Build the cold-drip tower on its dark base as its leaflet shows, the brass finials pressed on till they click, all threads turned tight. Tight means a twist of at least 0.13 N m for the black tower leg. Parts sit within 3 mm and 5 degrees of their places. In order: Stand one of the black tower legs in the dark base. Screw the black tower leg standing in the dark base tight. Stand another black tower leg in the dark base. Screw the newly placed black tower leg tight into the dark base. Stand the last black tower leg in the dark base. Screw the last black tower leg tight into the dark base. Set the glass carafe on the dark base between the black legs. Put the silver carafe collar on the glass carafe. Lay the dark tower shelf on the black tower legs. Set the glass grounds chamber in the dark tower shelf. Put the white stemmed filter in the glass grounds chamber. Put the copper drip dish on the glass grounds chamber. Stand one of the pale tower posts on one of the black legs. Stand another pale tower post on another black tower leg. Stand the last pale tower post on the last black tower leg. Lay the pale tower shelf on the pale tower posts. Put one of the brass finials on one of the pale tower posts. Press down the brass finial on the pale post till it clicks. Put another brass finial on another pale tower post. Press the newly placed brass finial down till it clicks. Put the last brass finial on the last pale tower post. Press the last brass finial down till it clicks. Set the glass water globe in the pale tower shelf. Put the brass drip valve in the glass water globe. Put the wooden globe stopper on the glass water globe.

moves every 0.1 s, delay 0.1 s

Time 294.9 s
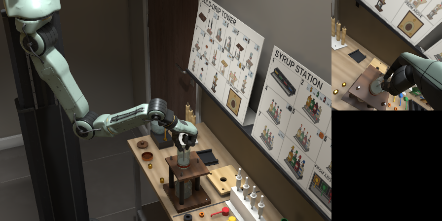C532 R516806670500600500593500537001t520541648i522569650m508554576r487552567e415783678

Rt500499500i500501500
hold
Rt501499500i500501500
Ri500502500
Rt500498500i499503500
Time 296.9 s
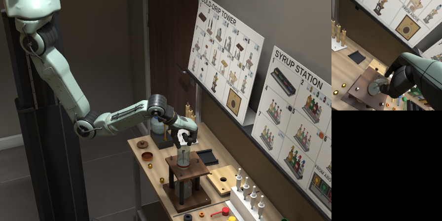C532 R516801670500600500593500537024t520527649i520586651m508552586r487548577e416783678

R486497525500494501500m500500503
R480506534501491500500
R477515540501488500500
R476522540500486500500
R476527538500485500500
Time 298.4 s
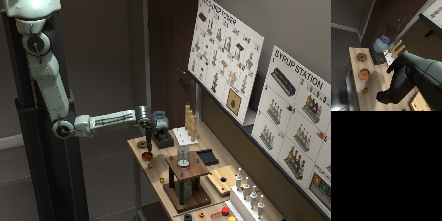C532 R482842725500600499545501589046t520511649i520601650m508552589r487548580e388792692

R482532529501492500500
R485527525501494500500
R488521518
R493514511501499500500
R496508506
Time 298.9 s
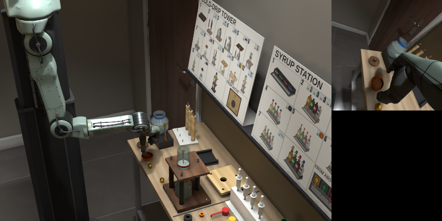C532 R474858738500600499535501594046t520511649i520601650m508552589r487548580e384792693

R499503503
hold
hold
hold
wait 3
R500507500
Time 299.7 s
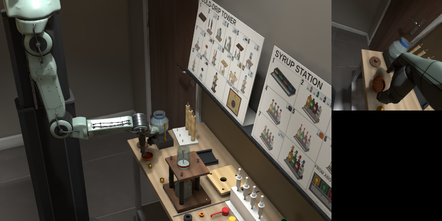C532 R473859739500600500534500594046t520511649i520601650m508552589r487548580e384792693

R500515500
R500519501
R500520501
R500517500
R500512500
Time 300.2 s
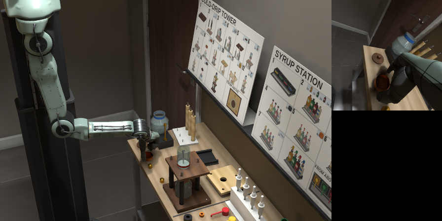C532 R473868740500600500534500594046t520511649i520601650m508552589r487548580e385792693

R500506500
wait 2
Rt500503500i500499500
Rt500506500i500496500
hold
Rt500505500i500496500
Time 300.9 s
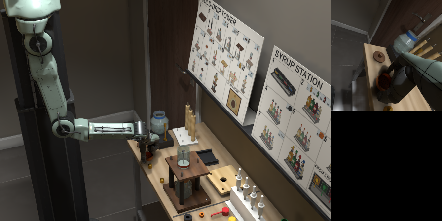C532 R473870740500600500534500594044t520513649i520600650m508552589r487548580e386792693

Rt499504500i500495500
Rt500504500i500495500
Rt500504500i500495500
Ri500495500
Rt500502500i500497500r500500499
Rt500506499i501493499m500500497r500500497
Rt500510499i501490499m500500496r500500496
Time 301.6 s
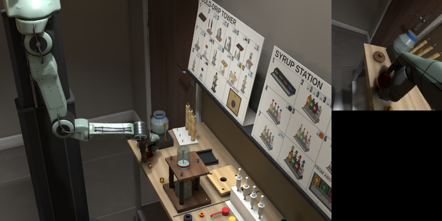C532 R473870740500600500534500594034t520519649i519593650m508552589r487548580e386792693

hold
Rt501511499i501489499m500500496r500500496
Rm500500496
Rr500500497
R500499500m500500496r500501497
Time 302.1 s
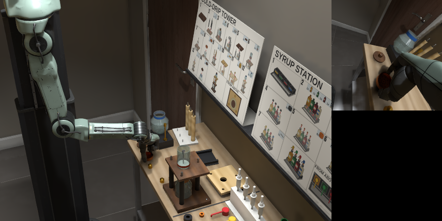C532 R473870740500600500534500594033t519520649i520592650m508552583r487548574e386792693

R500492500
R500484499m500500496r500501497
R502481495500502500500
R505479491500505500500m500501497r500501497
R510474484500509501500
